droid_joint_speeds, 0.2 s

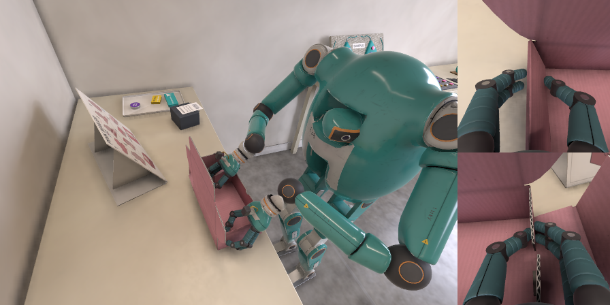R joints 27 29 -43 112 -7 -73 149, 502 -126 29, 78 2 -62, 0 -100 -2, 0, tips 0 -7 145, 12 7 146, -12 8 146. L joints 39 35 -52 111 4 -77 158, 506 103 37, 73 -6 -69, -3 -100 5, 28, tips 0 24 145, 12 -19 145, -12 -23 145. Torso joints 484. Base. Camera 677 430 699, -32 -68 -66, -92 38 4

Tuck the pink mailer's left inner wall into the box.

[-0.01, 0.00, 0.00, 0.00, 0.00, 0.01, 0.00, 1.00, 0.000, 0.000, 0.000, 0.000, 0.000, 0.000, 0.000, 0.000, 0.000, -0.07, -0.01, 0.02, 0.00, -0.12, 0.07, 0.00, 0.91, 0.000, -0.012, -0.005, 0.000, 0.005, -0.001, 0.000, 0.007, -0.003, 0.001, 0.000, 0.000, 0.00]
